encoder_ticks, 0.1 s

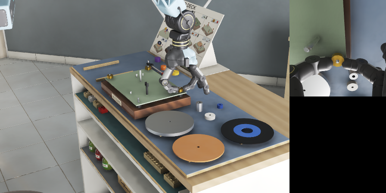R joints 29 66 24 91 -44 33 14, 749 -149 74, 0 0 -100, 99 10 0, 16, tips 0 -21 156, 30 97 176, 0 18 159, -30 94 176. Torso joints 753. Base. Camera 291 -1661 795, 19 89 -42, 97 -22 -4
2383,2798,2327,3087,1548,2421,2211,16,0,-21,156,30,97,176,0,18,159,-30,94,176,753,0,0,2048

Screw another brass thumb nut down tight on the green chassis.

2379,2797,2325,3089,1547,2420,2215,1,0,-2,145,30,96,176,0,-12,139,-30,94,176,753,0,0,2048
